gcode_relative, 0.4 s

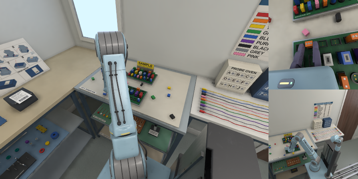R 337 -453 47, 2 -83 -55, -100 -2 0, 25. Base. Head -63 43. Camera -22 111 625, 33 -65 -68, -89 -45 0

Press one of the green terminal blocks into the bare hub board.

G91 G1 X-2.2 Y0.1 Z9.3
